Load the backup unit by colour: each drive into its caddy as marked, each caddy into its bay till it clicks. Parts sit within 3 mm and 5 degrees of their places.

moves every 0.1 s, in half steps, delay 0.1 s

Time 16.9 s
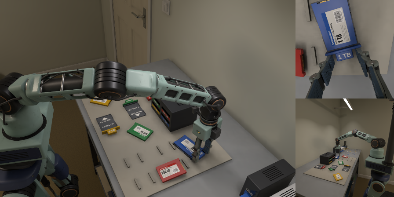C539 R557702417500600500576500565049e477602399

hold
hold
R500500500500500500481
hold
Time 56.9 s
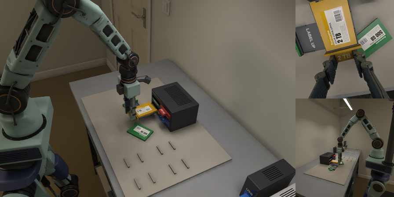C539 R484692467500600500550501414039e443554430

R506502500
R505504496
R506502498
R506500505500502500500
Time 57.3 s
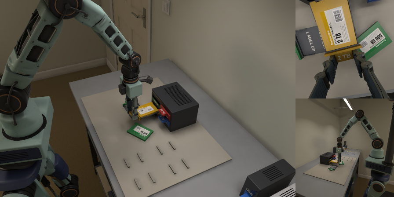C539 R485692467500600500550501414039e444554430

R507500510499504498500
R510500512499506498500
R507500508
R503498501
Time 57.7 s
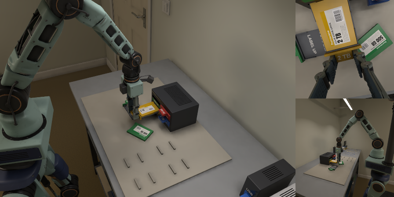C539 R487693469500600500548500412039e444555432

hold
hold
R514500510500504500500
R528498523497508499500
